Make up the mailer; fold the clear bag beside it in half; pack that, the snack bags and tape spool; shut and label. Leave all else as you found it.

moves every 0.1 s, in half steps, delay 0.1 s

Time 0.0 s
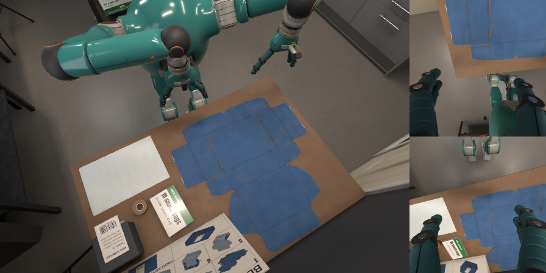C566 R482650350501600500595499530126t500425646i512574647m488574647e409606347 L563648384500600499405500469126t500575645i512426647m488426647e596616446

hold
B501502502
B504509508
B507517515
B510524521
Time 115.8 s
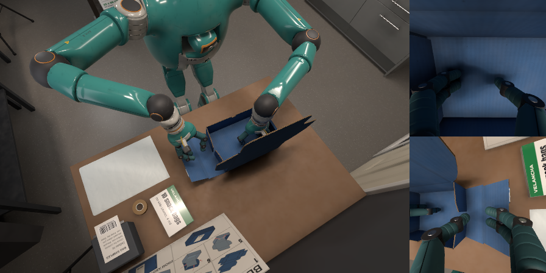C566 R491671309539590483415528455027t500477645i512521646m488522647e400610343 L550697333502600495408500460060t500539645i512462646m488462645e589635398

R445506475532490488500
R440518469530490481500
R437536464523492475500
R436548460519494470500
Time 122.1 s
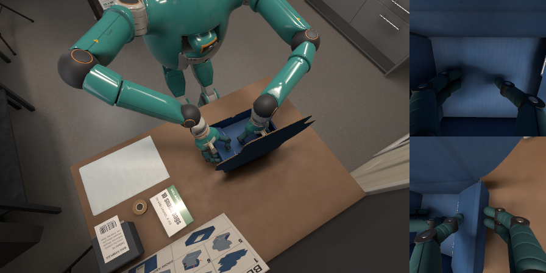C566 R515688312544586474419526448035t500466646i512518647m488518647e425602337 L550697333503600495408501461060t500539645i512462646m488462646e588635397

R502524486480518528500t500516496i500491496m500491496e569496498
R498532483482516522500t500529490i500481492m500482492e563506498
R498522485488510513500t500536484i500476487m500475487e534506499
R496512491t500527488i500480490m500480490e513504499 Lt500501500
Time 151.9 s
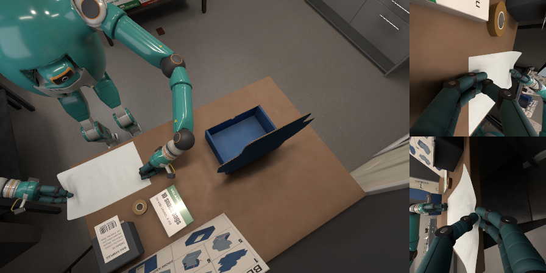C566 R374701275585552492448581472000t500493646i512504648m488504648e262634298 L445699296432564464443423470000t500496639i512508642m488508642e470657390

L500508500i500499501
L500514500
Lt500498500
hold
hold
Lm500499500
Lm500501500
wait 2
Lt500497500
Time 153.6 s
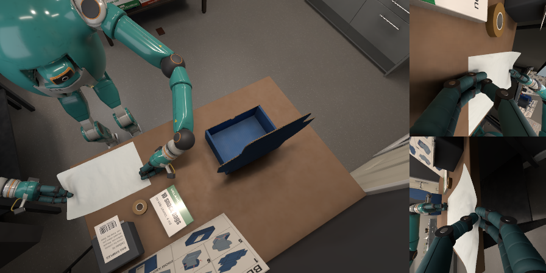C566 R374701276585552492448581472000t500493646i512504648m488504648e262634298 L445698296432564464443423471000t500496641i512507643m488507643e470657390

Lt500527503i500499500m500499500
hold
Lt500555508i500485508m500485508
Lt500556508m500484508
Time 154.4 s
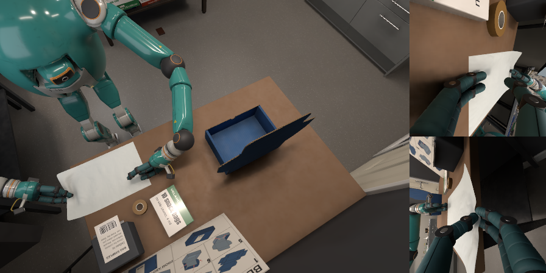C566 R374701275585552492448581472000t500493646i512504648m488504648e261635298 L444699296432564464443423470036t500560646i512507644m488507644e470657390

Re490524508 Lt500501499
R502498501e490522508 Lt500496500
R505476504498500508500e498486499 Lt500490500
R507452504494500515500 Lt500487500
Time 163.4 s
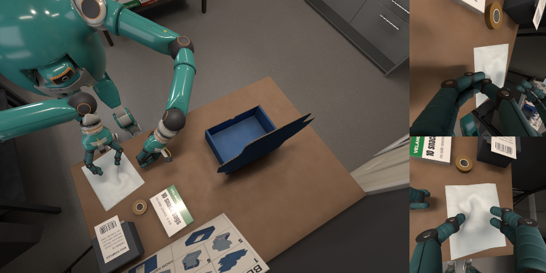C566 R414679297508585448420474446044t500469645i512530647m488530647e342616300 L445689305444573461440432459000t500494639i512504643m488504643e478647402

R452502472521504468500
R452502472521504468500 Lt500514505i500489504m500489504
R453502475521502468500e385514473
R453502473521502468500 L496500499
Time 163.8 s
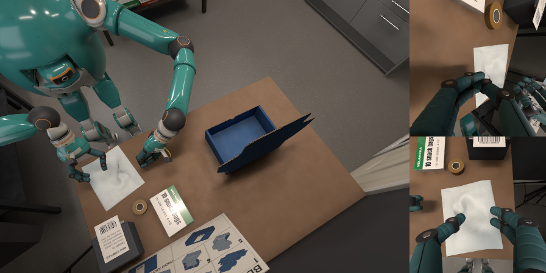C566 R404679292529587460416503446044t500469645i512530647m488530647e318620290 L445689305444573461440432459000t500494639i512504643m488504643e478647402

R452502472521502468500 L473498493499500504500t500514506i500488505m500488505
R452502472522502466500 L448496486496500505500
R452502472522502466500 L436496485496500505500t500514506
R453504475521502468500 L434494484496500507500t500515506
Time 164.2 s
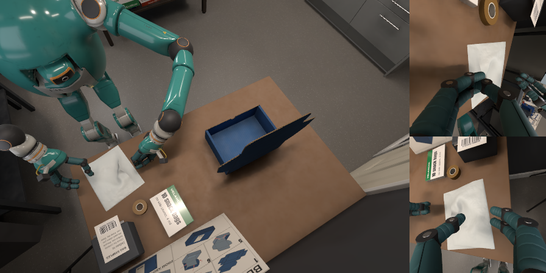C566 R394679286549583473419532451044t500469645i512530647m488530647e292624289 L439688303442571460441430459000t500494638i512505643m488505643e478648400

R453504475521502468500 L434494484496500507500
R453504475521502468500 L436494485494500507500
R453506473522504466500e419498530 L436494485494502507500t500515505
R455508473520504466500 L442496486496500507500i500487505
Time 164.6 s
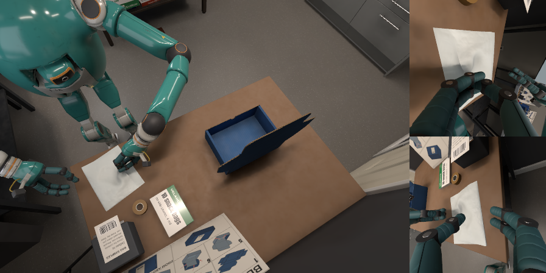C566 R384680281568572484429558459044t500469645i512530647m488530647e271627293 L424687299439567458445426462000t500495638i512505643m488505643e476651397

R461518477519502470500 L463496490t500515505m500487505
R466530480518502474500 Lt500515506
R477550485512502480500e475546514 L500500500t500515506
R492580492505502489500 Lt500515505i500487506m500487506
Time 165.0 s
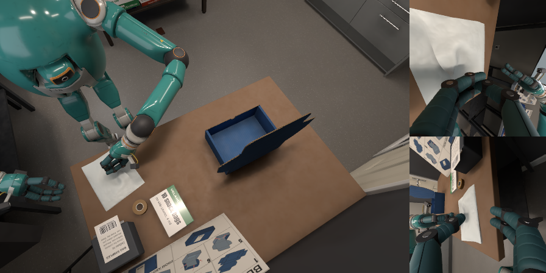C566 R375684277582556492444577470044t500469645i512530647m488530647e259628299 L416686297437564457447424463000t500496637i512506642m488506642e474652394

R502582501 Lt500514505
R503546503501500498500 Li500487506m500487506
Lt500513505i500487506m500487506
R500500500
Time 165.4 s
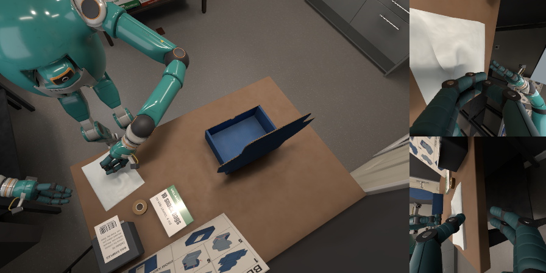C566 R375698276585552492448581472044t500469645i512530647m488530647e259639300 L416686297437564457447423463000t500497637i512507642m488507642e474653394

Lt500512504
Li500487506m500487506
L501504502
R507504504 L511528511500494500500
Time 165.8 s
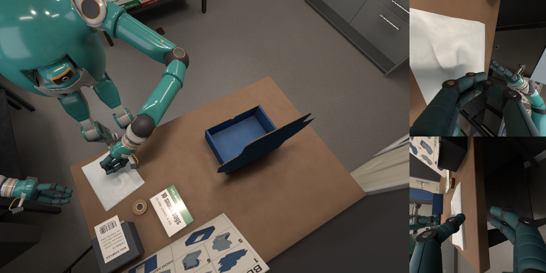C566 R375698276585552492448581472044t500469645i512530647m488530647e259639300 L416686297437564457447423463000t500498636i512508641m488508641e474653394

R516510509 L521554520500488500500
R514508508 L519550515500490500500
L509530506
L502518501500498500500t500501500i500499502m500499502
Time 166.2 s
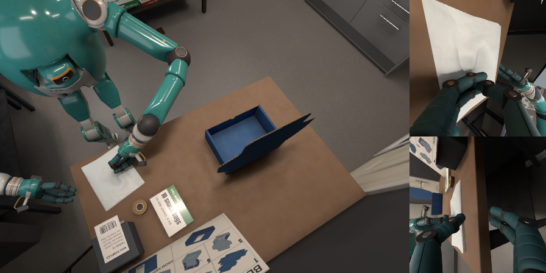C566 R377699277585552492448581472044t500469645i512530647m488530647e261639299 L420695300440564453449423460000t500498636i512508641m488508641e475656399

R498502499 L500516500t500490494i500508496m500508496
L500510500t500482489i500514491m500514491
Lt500483490
Lt500484490
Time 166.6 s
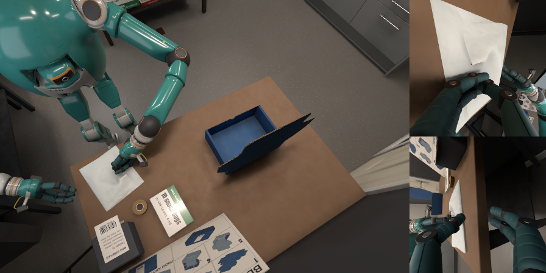C566 R377699277585552492448581472044t500469645i512530647m488530647e261639299 L420698300440564453450423460000t500495636i512511640m488511640e475658400

Lt500484490i500512492m500512492
Lt500484490
Lt500483489m500513491
L500506500i500513491
L500510500
L500510500t500483488
L500510500500500500500i500514490
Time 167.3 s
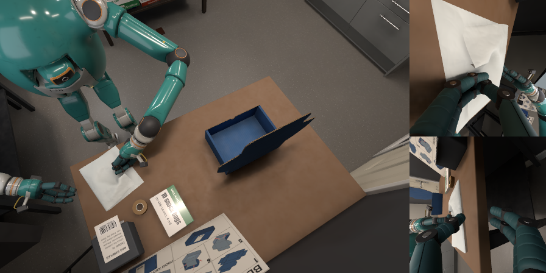C566 R377699277585552492448581472044t500469645i512530647m488530647e261639299 L420698300440564452450423460000t500493638i512510641m488510641e474658400

hold
hold
hold
L480510488502506499500
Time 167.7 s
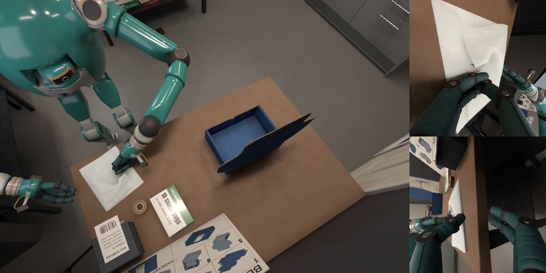C566 R377699277585552492448581472044t500469645i512530647m488530647e261639299 L420698300440564452450423460000t500493638i512510641m488511641e474658400

L461510477502510499500
L450510472500512500500t500483489
L452510472500512500500
L452510472502512501500t500483488
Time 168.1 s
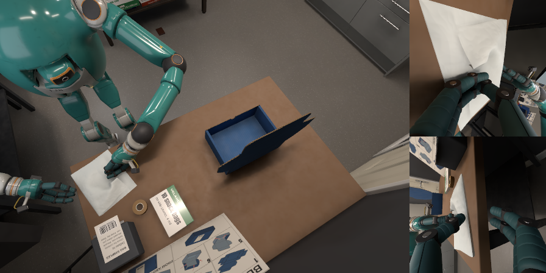C566 R377699277585552492448581472044t500469645i512530647m488530647e261639299 L412698295437564456447423464000t500493638i512510641m488510641e471659393

L450510472502512501500
L450510472501512498500m500514490
L453510475501512498500
L471510486
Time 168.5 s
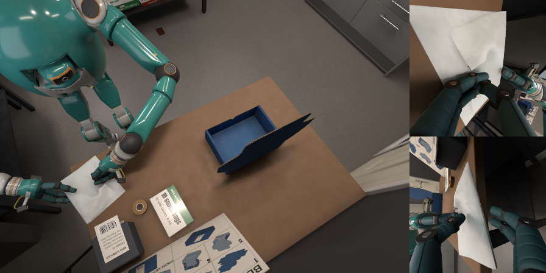C566 R377699277585552492448581472044t500469645i512530647m488530647e261639299 L400698289433564463444423470000t500492639i512510641m488510641e463660381

hold
L498510499
hold
hold
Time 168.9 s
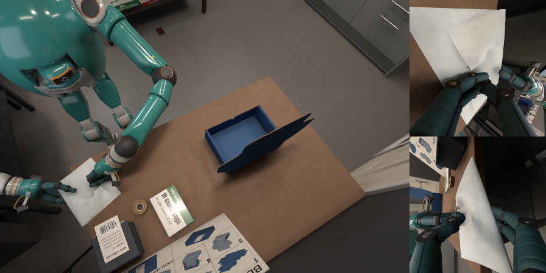C566 R377699277585552492448581472044t500469645i512530647m488530647e261639299 L399698288433564463443423470000t500493638i512510641m488510641e462661380

hold
hold
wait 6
L499510498502512501500
L497510495502522501500
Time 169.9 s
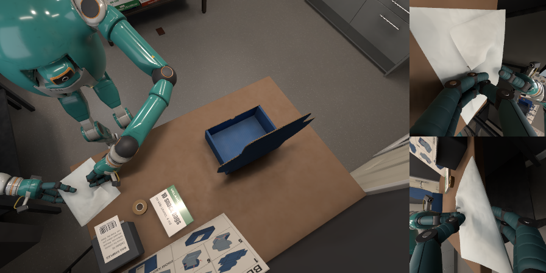C566 R377699277585552492448581472044t500469645i512530647m488530647e261639299 L399698288432564464443423471000t500492639i512510641m488510641e462660380

L494510492501526498500
L494510492501528498500
L495510495502528501500
L495510495502524501500
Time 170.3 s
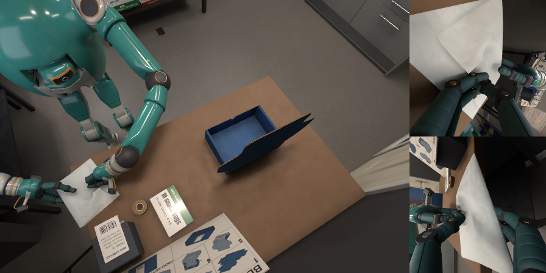C566 R377699277585552492448581472044t500469645i512530647m488530647e261639299 L398698287426564478438423482000t500492638i512510641m488510641e457660373

L495510496501516498500
hold
hold
hold
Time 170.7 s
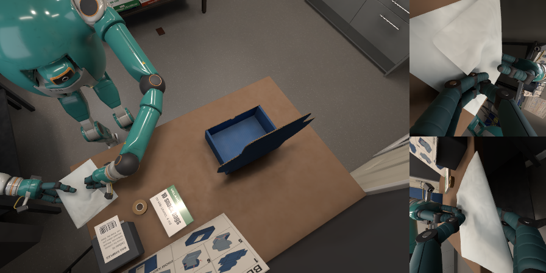C566 R377699277585552492448581472044t500469645i512530647m488530647e261639299 L397698286425564485437423488000t500492638i512510641m488510641e453658368

hold
hold
hold
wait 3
L502510501502514501500
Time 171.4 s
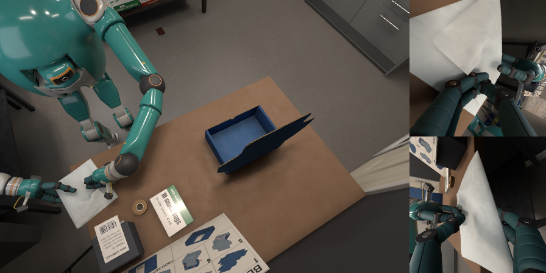C566 R377699277585552492448581472044t500469645i512530647m488530647e261639299 L397698286425564485437423488000t500492638i512510641m488511641e452658368

L502510499500526500500
L501510498501532498500
L502508499501530498500
L502508501502518499500
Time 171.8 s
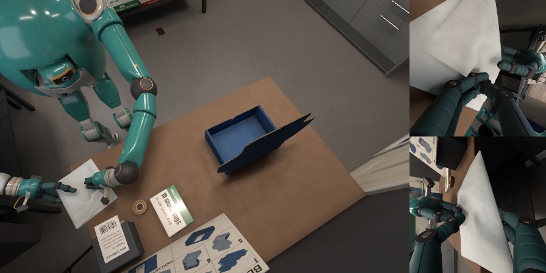C566 R377699277585552492448581472044t500469645i512530647m488530647e261639299 L397698287423564499436423500000t500492639i512510641m488510641e446655362

hold
L500510500500502500500
hold
hold
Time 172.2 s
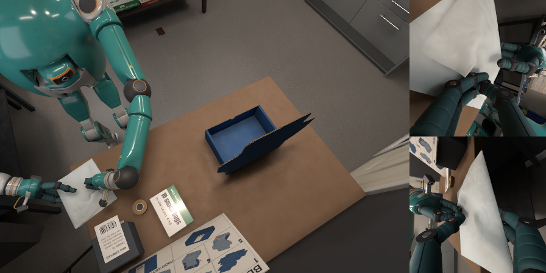C566 R377699277585552492448581472044t500469645i512530647m488530647e261639299 L397698287423564504436423504000t500492639i512510641m488510641e441653358

hold
R500502494500498500500t500505500i500495500m500495500
R499504489500494500500e497514503
R499504489500492500500t500505500i500495500m500495500
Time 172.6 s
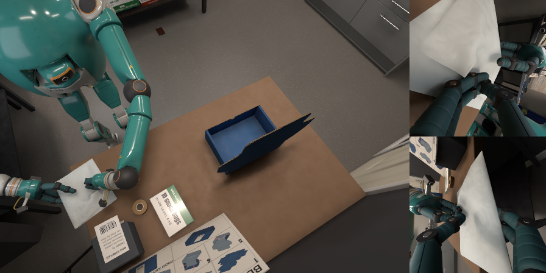C566 R377699276585552493448581472040t500471645i512528647m488528647e261640299 L397698287423564504436423504000t500493638i512510641m488511641e441653358

R499502489500494500500t500505500i500495500m500495500
R497502489500494500500t500505500i500495500m500495500
R497502487500492500500t500505500i500495500m500495500
R499504489500492500500t500505500i500495500m500495500
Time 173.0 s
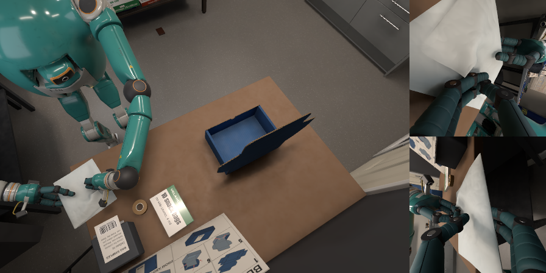C566 R376700274585552498450581469028t500477645i512522647m488522646e260644300 L397698287423564504436423504000t500492638i512510641m488510641e441653358

R499504489500494500500t500505500i500495500m500495500
R497502487500494500500t500505500i500495500m500495500
R497502487500494500500t500505500i500495500m500495500
R499502489500494500500t500505500i500495500m500495500
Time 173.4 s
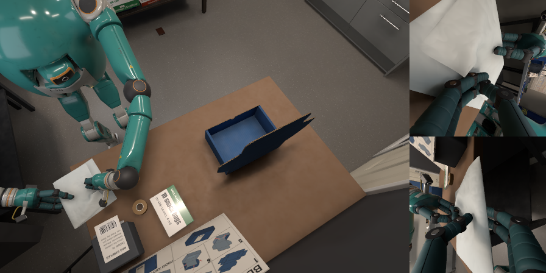C566 R375700272585552503452581466016t500483645i512517647m488516647e261649301 L397698287423564504436423504000t500492639i512510641m488510641e441653358

R499504489500494500500t500505500i500495500m500495500
Rt500505500i500495500m500495500
Rt500505500i500494500m500495500
Rt500505500i500494500m500495500
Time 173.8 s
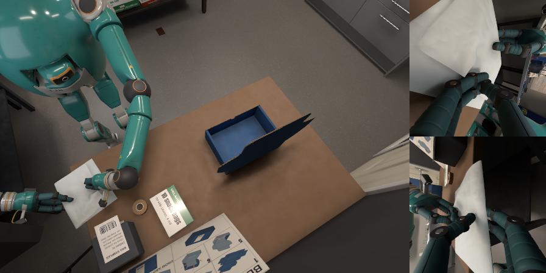C566 R375701271585552506453581465006t500488646i512512647m488511647e262651301 L397698287423564504436423504000t500493638i512511641m488511641e441653358

Rt500506500i500494500m500495500
Rt500506500i500493500m500495500
Rt500507499i500493499m500494500
Rt500502498i500492498m500493499
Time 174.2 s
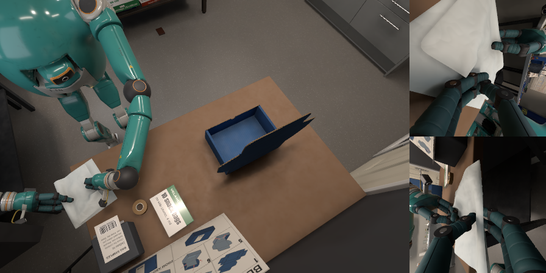C566 R375701271585552505453581465000t500491647i512508648m488508648e262651301 L397698287423564504436423504000t500492638i512510641m488510641e441653358

Rt500507497i500494497m500496498
Rt500512495i500491496m500493496
Rt500516493i500489495m500491495
Rt500517493m500489495
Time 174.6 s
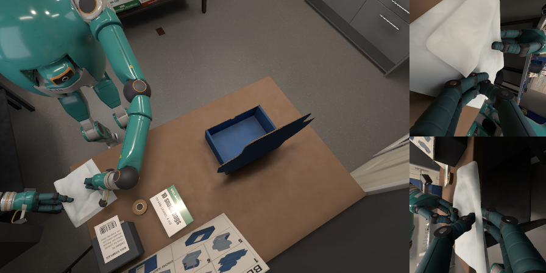C566 R375701271585552505453581465000t500491647i512506648m488506648e262651301 L397698287423564504436423504000t500492639i512510641m488510641e441653358

R501502498t500516493
hold
hold
hold
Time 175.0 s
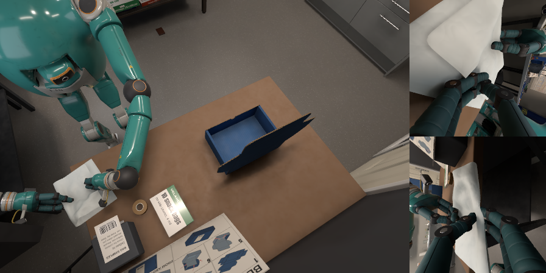C566 R375701271585552506453581465000t500492647i512505648m488506647e262651301 L397698287423564504436423504000t500492638i512510641m488511641e441653358

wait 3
R501498498 L517470515t500486490i500512492m500512492
R500492500498498501500 L535434530t500498497i500496499m500496499
R508472508491498512500 L549426547t500522506i500475505m500475505
R512454516483500524500 L558442559t500530507i500470505m500470505
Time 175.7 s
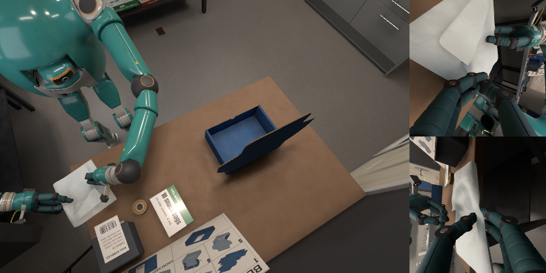C566 R375700271584554505452580463000t500493647i512505648m488506647e262650301 L402689291424565503436424504000t500493638i512508641m488508641e448651362

R516442519478500527500 L566448563t500535509
R516442519478498529500 L568450564t500527508i500475506m500475506
R516442519478498529500 L566450563t500522505i500480504m500480504
R518440517476496527500 L564450563502500501500
